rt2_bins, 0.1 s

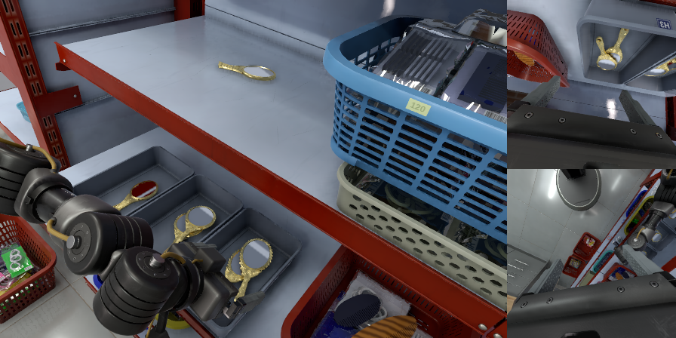R 380 70 1367, 0 0 -100, 0 100 0, 110. L 660 302 974, 60 48 -64, -63 78 0, 110. Camera 608 -7 1472, 15 75 -64, 99 -10 11

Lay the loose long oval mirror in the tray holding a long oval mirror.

1 128 128 128 128 128 128 0 128 128 128 128 128 128 0
